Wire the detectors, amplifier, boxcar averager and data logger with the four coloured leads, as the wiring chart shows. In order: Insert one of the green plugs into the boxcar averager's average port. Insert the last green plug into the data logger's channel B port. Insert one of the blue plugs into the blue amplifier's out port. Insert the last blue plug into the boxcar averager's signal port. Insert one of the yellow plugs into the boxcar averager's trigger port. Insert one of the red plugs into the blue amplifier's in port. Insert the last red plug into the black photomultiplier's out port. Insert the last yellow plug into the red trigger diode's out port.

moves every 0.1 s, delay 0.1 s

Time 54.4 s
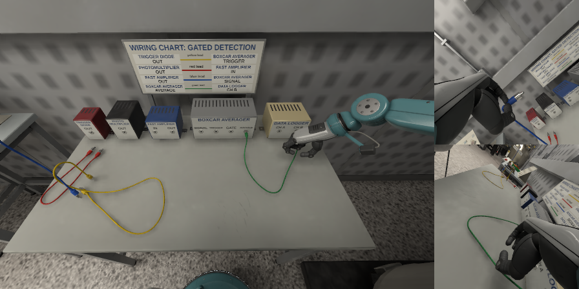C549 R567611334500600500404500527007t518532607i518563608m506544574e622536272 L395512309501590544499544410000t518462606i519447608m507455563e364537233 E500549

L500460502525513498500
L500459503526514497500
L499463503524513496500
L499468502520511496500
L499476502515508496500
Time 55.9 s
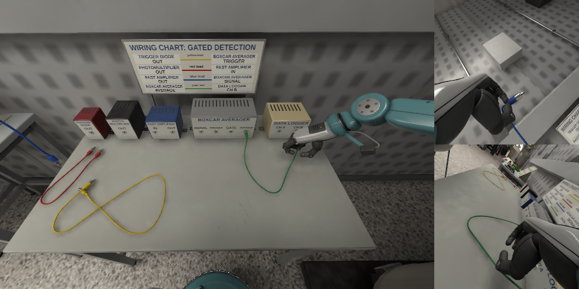C549 R567611334500600500404500527007t518532607i518563608m506544574e622536272 L395486312525554580484584448000t518462606i519447608m507455563e365545234 E500549

hold
hold
hold
hold
hold
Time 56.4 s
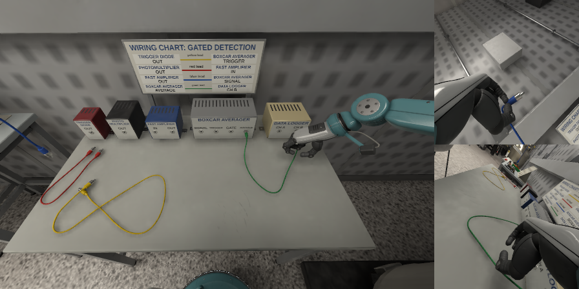C549 R567611334500600500404500527007t518532607i518563608m506544574e622536272 L395486312525554580484584448000t518462606i519447608m507455563e365545234 E500549

hold
Le501502508
Le501506511
Le501506511
L500500501e502503513
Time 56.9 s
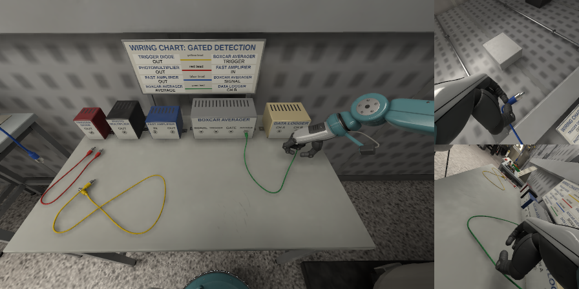C549 R567611334500600500404500527007t518532607i518563608m506544574e622536272 L395485311525554580484584448000t518462606i519447608m507455563e365546237 E500549

Lt501494497i501506497e502504513
Lt501496498i501504498e503505515
Le503506515
Le504505518
Le505505520
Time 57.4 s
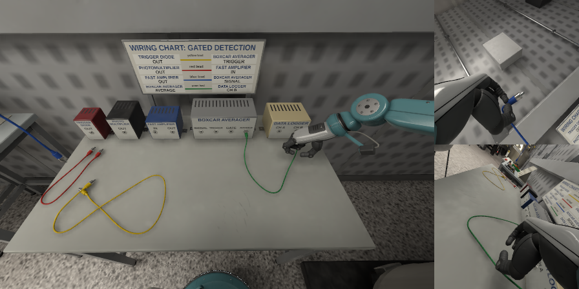C549 R567611334500600500404500527007t518532607i518563608m506544574e622536272 L395486312525554580484584448000t518463606i519446608m507455563e367549246 E500549

R499500503 L504501501500501500500e506505521
R494500511 L514505503499501501500e505503516
R489500519 L526508505497502501500e503500510
R486500525 L539512508495503501500e500496502
R485499526500499500500 L547515511494504502500
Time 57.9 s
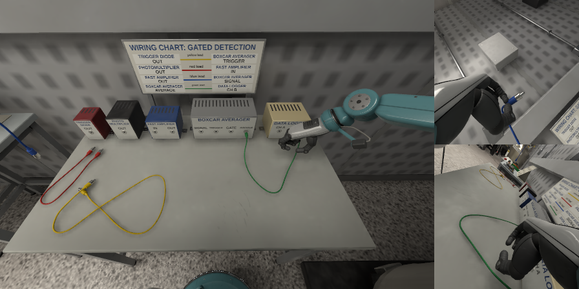C549 R563611341500600500404500527007t518532607i518563608m506544574e617537279 L406489314527558577482582445000t518463606i519446608m507455563e369550253 E500549

R487499522 L552517514494504503500t501494497i501506496
R491500516 L555518516494505502500t501493497i501507496e499482503
R496500508 L557519516494505502500t501492496e507486524
R499500503 L559519517494505502500i501508495e517491544
L562518517494505502500t501491495
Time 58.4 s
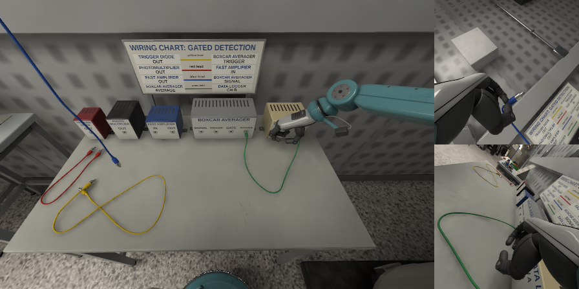C549 R559611348500600500404500526007t518532607i518563608m506544574e611538285 L435499322529568568473574438000t518463606i519447608m507455563e371542261 E500549

L563518515494505503500
L564518513494505503500
L564518511494504503500
L564519510494504503500
L563519508494505503500
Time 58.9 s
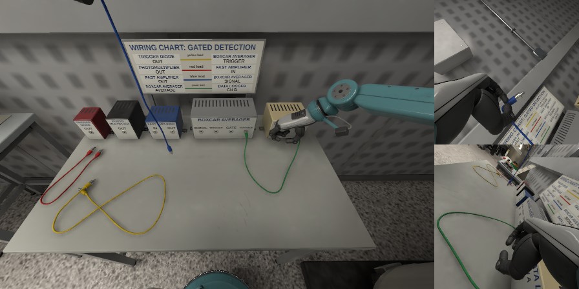C549 R559611348500600500404500526007t518532607i518563608m506544574e611538285 L470510328530577557464564432000t518462606i519447608m507455563e392537288 E500549

L561519506494505503500
L555521505494502503500e542493524
L540528502494494503500e534490516
L523533499494486502500
L507535498495482501500
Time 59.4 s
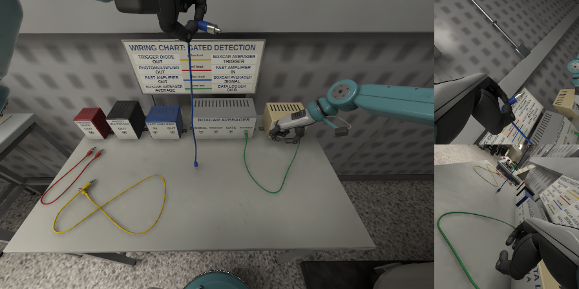C549 R559611348500600500404500526007t518532607i518563608m506544574e611538285 L494524330522585549465553423000t518462606i519447608m507455563e413533300 E500549

L498536499495480501500e516501506
L492536501494478501500t501492496e512495504
L489535503493476501500e510486502
L485539506492472500500e511482501
L483543507491470499500e509474499
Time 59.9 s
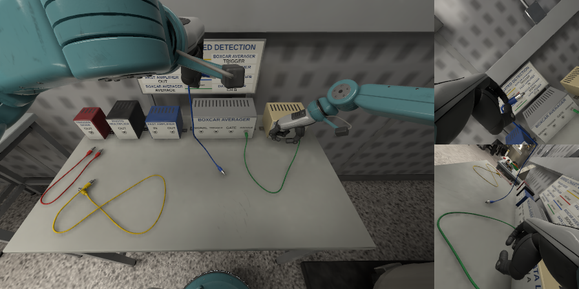C549 R559611348500600500404500526007t518532607i518563608m506544574e611538285 L489544331501590543502543410000t517462606i519447608m507455563e420529302 E500549

L480546508491469498500e510473498
L478545508492468497500e513476498
L478545508493468496500e513489501
L478546508493469495500e512497502
L478547508493469494500e510500502
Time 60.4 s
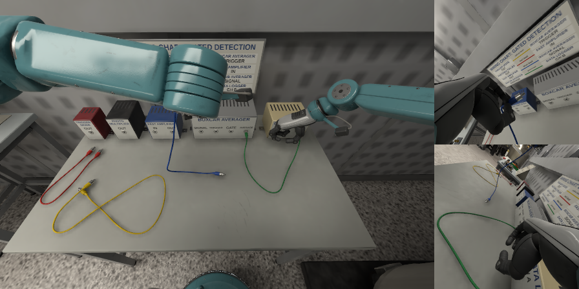C549 R559610348500600500404500526007t518532607i518563608m506544574e611538285 L477569334486596525555529421000t517462606i519447608m507455563e426520301 E500549

L478546508494469493500e510501502
L478546508495469493500e509506503
L478546509496469492500e508511504
L478546508498469492500e505511503
L477545507499470492500e500517503
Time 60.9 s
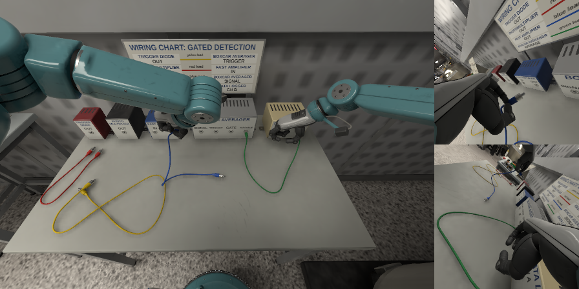C549 R559611348500600500404500526007t518532607i518563608m506544574e611538285 L465595338490599509593513464000t517462606i519447608m507455563e430524303 E500549

L479542507499471492500e496526503
L481539507499473492500e495529503
L485533506500479494500
L490527505501486496500
L494523507
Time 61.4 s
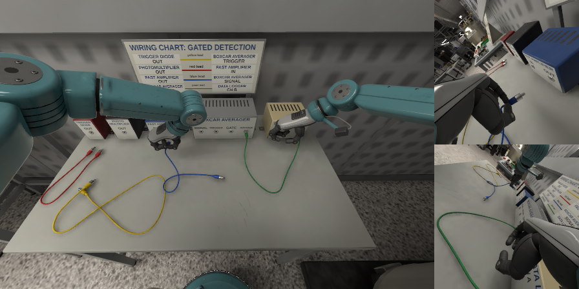C549 R559611348500600500404500526007t518532607i518563608m506544574e611538285 L457614342499600506600501507000t517462606i519447608m507455563e429537304 E500549

L497521510
L499514512
L500506511
hold
L500500502
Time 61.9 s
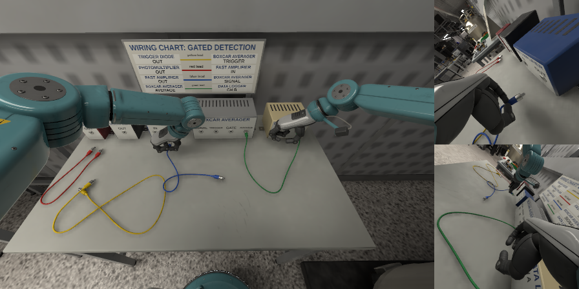C549 R559611348500600500404500526007t518532607i518563608m506544574e611538285 L456621346499600506600500508000t517462606i519447608m507455563e431543305 E500549

hold
hold
hold
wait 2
L500499508503500500500
L500499516506500500500
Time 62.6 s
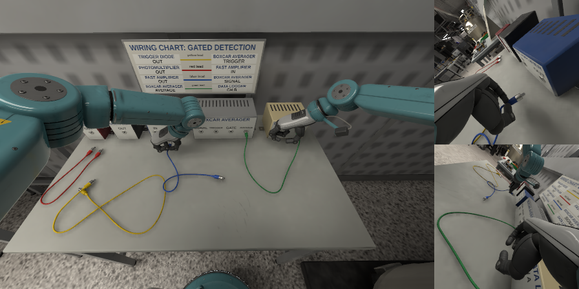C549 R559611348500600500404500526007t518532607i518563608m506544574e611538285 L456621348499600508600500508000t517462606i519447608m507455563e432543305 E500549

L500500519506500500500
L500500517506500500500
L500500514
L500500510
L500500508501500500500
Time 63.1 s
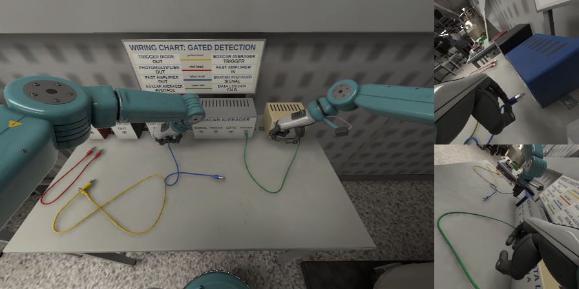C549 R559611348500600500404500526007t518532607i518563608m506544574e611538285 L456621357499599516600500508000t517462606i519447608m507455563e435544305 E500549

L500500507
L500500506
L500500505
L500500504
hold
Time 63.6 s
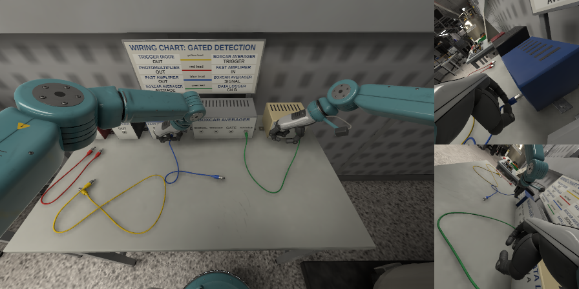C549 R559611348500600500404500526007t518532607i518563608m506544574e611538285 L456621359499599516600500508000t517462606i519446608m507455563e437545305 E500549

L500499503
hold
hold
L500498506t502490495i502510494
L500498509t503484491i503515490
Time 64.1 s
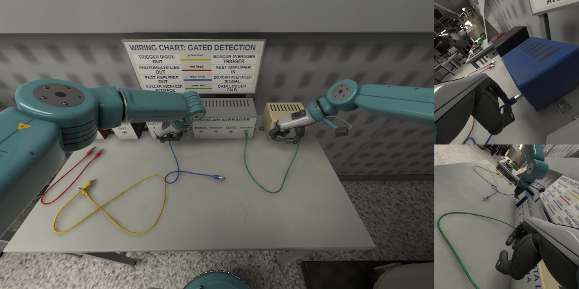C549 R559611348500600500404500526007t518532607i518563608m506544574e611538285 L456621360499599516600500508000t516462606i519446608m507455563e437545305 E500549

L501498511t504483489i504517488
R500501501 L501497512t504483489i504518487
L500497511
hold
hold
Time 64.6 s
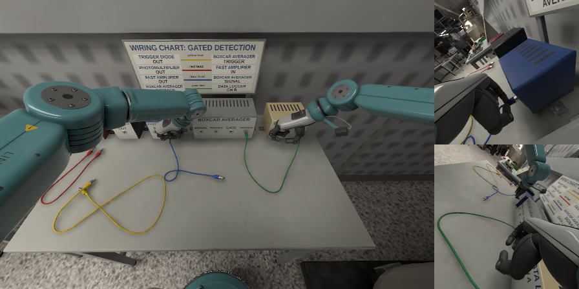C549 R559611348500600500404500526007t518532607i518563608m506544574e611538285 L456621362499599516600500508000t515461605i519446609m507455563e439546305 E500549

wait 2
L500498504
L500498502
L500498500
L500498499
hold
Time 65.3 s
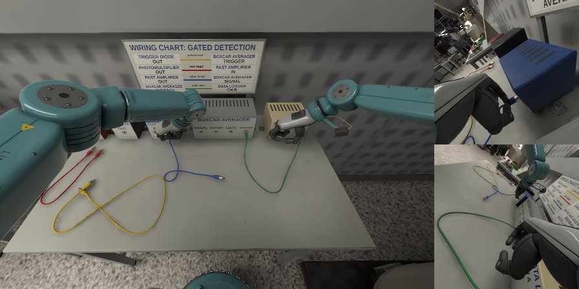C549 R559611348500600500404500526007t518532607i518563608m506544574e611538285 L456620361499599516600499508000t516461606i519446609m507455563e438546305 E500549

hold
hold
R492500496501506500500 Lt504485491i504516489m500500501
R482500492501513499500 Lt503493496i502506494m500502503
R473500489501519499500e497476501 Lt502504501i500495498m500501507
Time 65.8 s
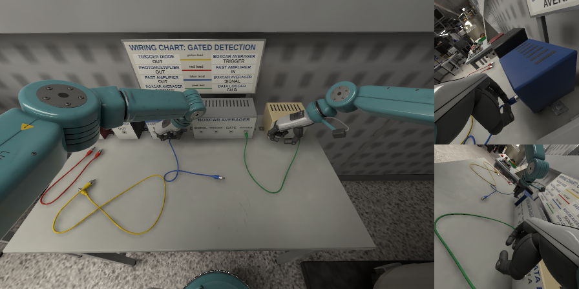C549 R555611347501600501406500535007t518532607i518563608m506544574e612536284 L456620360499599516600500508000t517461606i519446608m507456564e438545305 E500549

R467500488501522499500e486462507 L500499500t501507501i499491500
R471500489501519500500e478458510 Lt501508501i499491500m500500506
R481500491501514500500e476464510 Lt501507501i499495501m500500505
R487500494501511500500e478474508 Lt500502500
R487500494500509500500e483483506 L501501499
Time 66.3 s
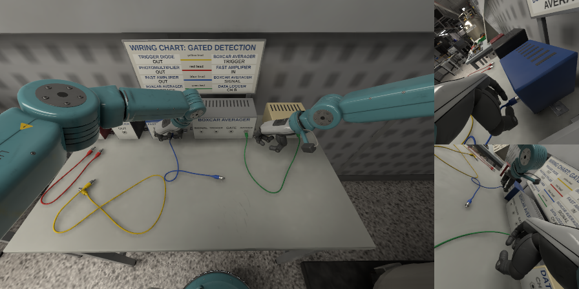C549 R543611342503600503421500562007t518532607i518563608m506544574e602518289 L456620361499599516600500508008t518470607i518437608m507457573e438545305 E500549

R486500493499509500500e486489505 Li500501500
R486501493500510500500e497502503
R484501494500511500500 L499500499
R473500490501519500500 L500496498
R461500485502528499500 L500492495
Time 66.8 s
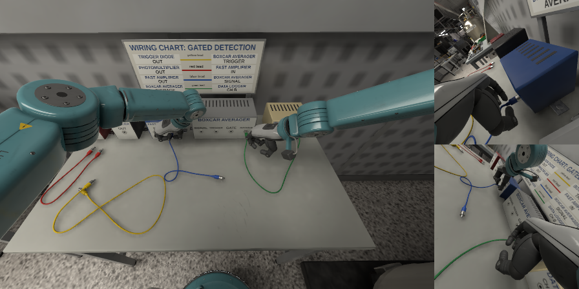C549 R532612337504600501437501577007t518532607i518563608m506544574e600522291 L456620360499599516600500508007t518469607i518437608m507457574e437545305 E500549

R455498485502532498500 L500486491
R454499483502532498500 L500482488500502500500
R456504482501532498500e439514525 L499484488499510500500
R459508484501531498500e434514519 L499490489498519500500e477482497
R464510486501527498500e439516512 L496494488498527500500e472481494
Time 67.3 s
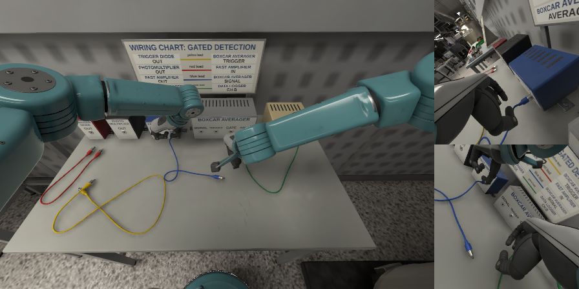C549 R509612328508600500490501599007t518532607i518563608m506544574e574533303 L456612354501599515600500493007t518469607i518437608m507457574e428537304 E500549

R470510488500523498500e449517506 L493493486498532500500e465481490
R478510490500517499500e461515502 L489495488498534501500e462484488
R484508494500512499500 L487498492498535501500e462487486
R492504497500507500500 L486499495498535501500e464489484
R497501499500502500500 L485500496498534501500e462494481
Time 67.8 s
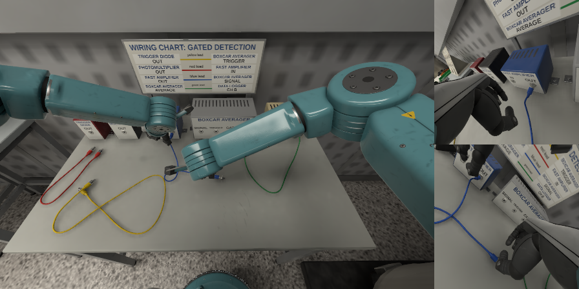C549 R498617324510600498519500598007t518532607i518563608m506544574e556539304 L450610349508599509576500435007t518469607i518437608m507457574e409529298 E500549

R500500500 L483500497498534501500e459502477
L481500498499534501500e456506472
L481500499499534501500e460510471
L480500499499535502500e464509470
L480501499500535502500e467509469
